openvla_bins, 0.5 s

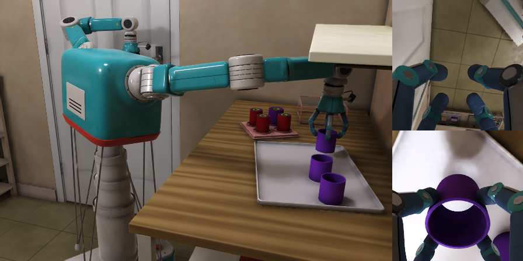R 411 11 1151, -1 94 33, -29 32 -90, 52, tips 0 -33 123, 33 0 122, 0 33 122, -33 0 123. L -321 -314 1834, -1 94 33, 59 27 -76, 31, tips 0 23 123, 22 0 123, 0 -22 123, -22 0 123. Base. Camera 474, 1 -94 -33

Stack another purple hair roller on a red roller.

87 105 163 128 133 130 80 128 124 129 134 128 129 128 135 130 121 128 130 128 128 128 128 128 128 64 128 128 128 128 128 128 128 128 128 128 128 128 128 128 128
